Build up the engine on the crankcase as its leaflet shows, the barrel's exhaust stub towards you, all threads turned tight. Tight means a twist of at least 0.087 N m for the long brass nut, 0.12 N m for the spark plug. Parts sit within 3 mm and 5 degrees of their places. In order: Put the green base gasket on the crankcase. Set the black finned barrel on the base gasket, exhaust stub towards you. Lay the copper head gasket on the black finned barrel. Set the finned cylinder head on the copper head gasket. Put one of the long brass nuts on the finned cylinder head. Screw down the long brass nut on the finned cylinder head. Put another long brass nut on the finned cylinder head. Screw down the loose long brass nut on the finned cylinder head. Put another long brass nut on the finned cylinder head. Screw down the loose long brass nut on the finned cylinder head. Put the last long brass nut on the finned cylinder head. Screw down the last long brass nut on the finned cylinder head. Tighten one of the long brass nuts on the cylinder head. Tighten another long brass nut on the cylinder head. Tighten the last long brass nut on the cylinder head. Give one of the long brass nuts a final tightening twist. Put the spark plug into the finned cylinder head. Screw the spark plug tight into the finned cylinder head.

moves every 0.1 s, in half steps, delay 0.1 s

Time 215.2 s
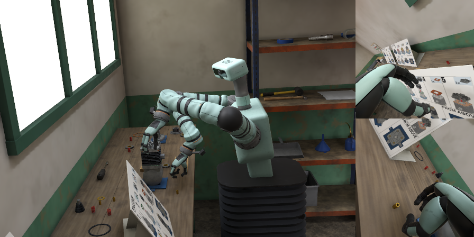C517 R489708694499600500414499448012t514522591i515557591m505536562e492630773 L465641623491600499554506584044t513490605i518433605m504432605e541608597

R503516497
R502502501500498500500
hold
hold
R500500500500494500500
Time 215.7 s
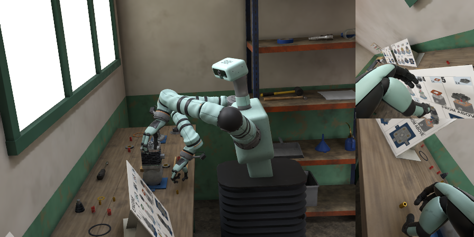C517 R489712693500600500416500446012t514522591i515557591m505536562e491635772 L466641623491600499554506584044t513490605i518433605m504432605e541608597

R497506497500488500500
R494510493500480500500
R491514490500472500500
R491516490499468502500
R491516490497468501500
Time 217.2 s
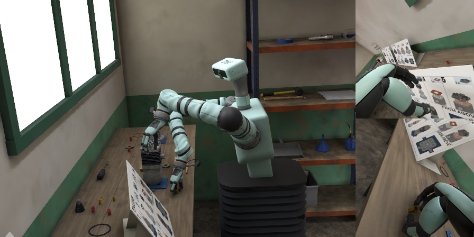C517 R485723689500600500443500418012t514522591i515557591m505536562e491644774 L466641623491600499554506584044t513490605i518433605m504432605e541608597

Ri500495500
Ri500495500
Ri500495500
Rt500501500i500496500
Rt500502500
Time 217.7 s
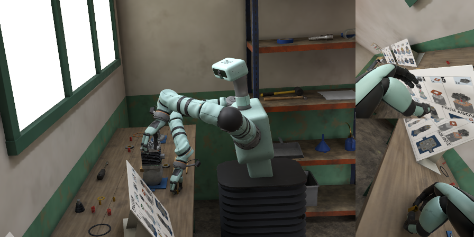C517 R485723689500600500443500418004t514527591i515550591m505536562e491644774 L465641623491600499554506584044t513490605i518433605m504432605e541608597

Rt500502500
Rt500503500i500499500
Rt501502498i501496498
Rt501506496i501492496m500500497
Rt501509494i502489493
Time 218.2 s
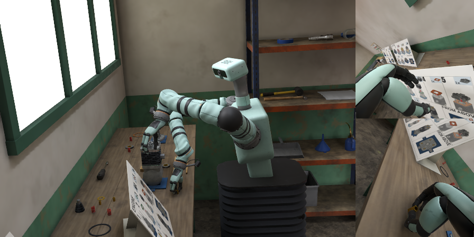C517 R485723689500600500443500418001t515529590i515548591m505536562e491644774 L466641623491600499554506584044t513490605i518433605m504432605e541608597

Rt501509495i502491495
Rt501510495i502490495m500500497
Rt501510496
Rt501509496i500491495m500500497
Rt501508496m500500497
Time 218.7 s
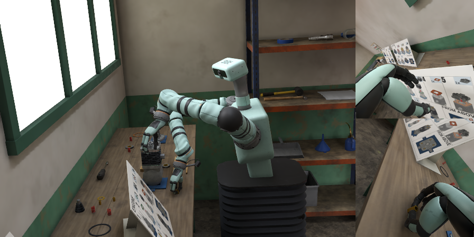C517 R485723689500600500443500418000t514529590i517547592m506537558e491644774 L465641623491600499554506584044t513490605i518433605m504432605e541608597

R504496502t501506497i500494496
R507490503t501505498i501495497m500500498
R511480505t501504498m500500498
R517464507i501496498m500501498
R521450511
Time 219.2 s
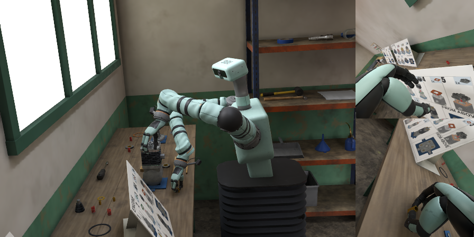C517 R487720689500600500443500418001t514529590i516547591m506537554e491643774 L465641623491600499554506584044t513490605i518433605m504432605e541608597

R514432513500502500500
R504416515500504500500
R497406518500506500500
R489402521500506500500
R485400524501506498500i501495497
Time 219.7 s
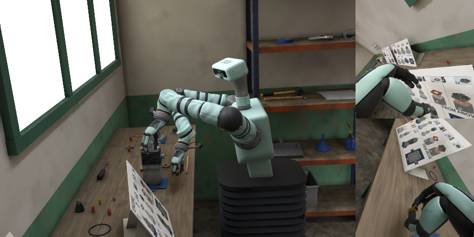C517 R488699693500600500440499420001t515529590i516547591m506538553e493627779 L466641623491600499554506584044t513490605i518433605m504432605e541608597

R485402526501508498500e524442534
R482404527500510500500e524452534
R478406530500508500500
R474410535500510500500t501505498
R472414540500512500500t501506498i500494497
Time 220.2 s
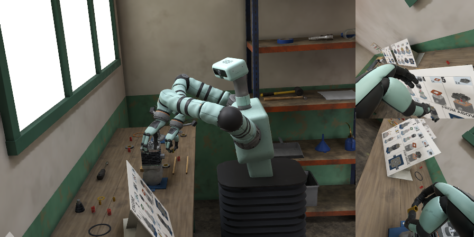C517 R482673700500600499434500425001t515528590i516547591m506538553e500611790 L466641623491600499554506584044t513490605i518433605m504432605e541608597

R469422548502512501500
R462432553502514501500i501494497
R456450562500518500500
R452472566500520500500
R455500565500520500500t501505498i501495497
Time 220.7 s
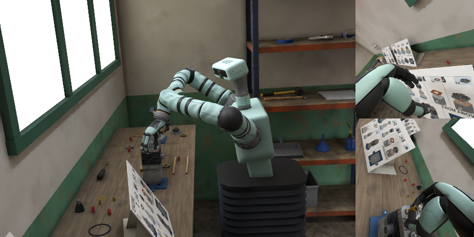C517 R471655715500600499424500435001t515528590i516547591m506538553e508604801 L466641623491600499554506584044t513490605i518433605m504432605e541608597

R460522559502518501500
R474526541502512501500t501504499
R485520524500508500500i501496498
R495510511
R501500503502502501500i500496498
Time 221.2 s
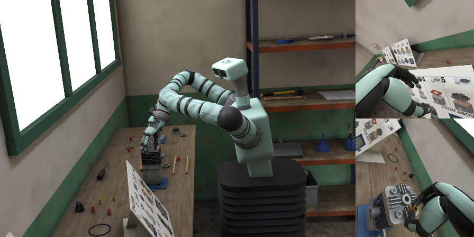C517 R462661726501600499417500445001t515528591i516547591m506538553e509607808 L465641623491600499554506584044t513490605i518433605m504432605e541608597

hold
hold
R504504500499500502500
R504510500497500503500t500503498m500500501
R503516497496500505500
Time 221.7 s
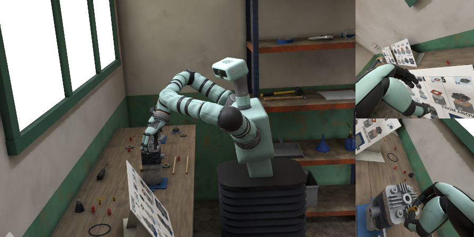C517 R463662726499600500416499445002t515528591i515547591m506538553e509607808 L466641623491600499554506584044t513490605i518433605m504432605e541608597

R503520497496500505500
R505516498
R504510500499500502500t501505499
R504510502
R503508503i501495498m500500499
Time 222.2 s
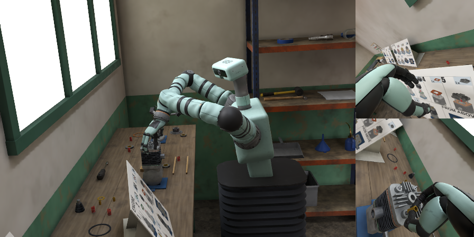C517 R463666725497600498416496446002t515528590i515547591m506538554e508610809 L465641623491600499554506584044t513490605i518433605m504432605e541608597

R501504503
R504502502t500504498
Rt500503499i501496498
Rm500500501
Rm500500502
hold
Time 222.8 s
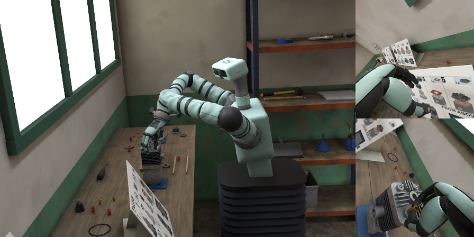C517 R463668725497600497416496446001t515529591i516547592m506537553e507611809 L465641623491600499554506584044t513490605i518433605m504432605e541608597

Rt500503499
R503498503502500496500
R503498503505506493500
R504498502504546495500
R506498502501588498500
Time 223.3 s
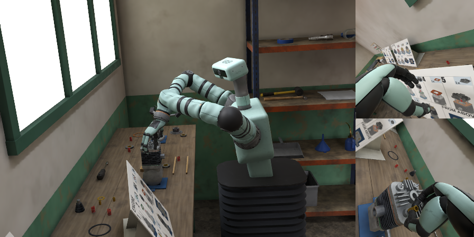C517 R463668725500600500412500452001t515529591i516547592m506537555e507610808 L465641623491600499554506584044t513490605i518433605m504432605e541608597

R506496502500606500500m500500499
R504496500500608500500
R504498500501610503500
R504498500501610503500
R504498500502610501500
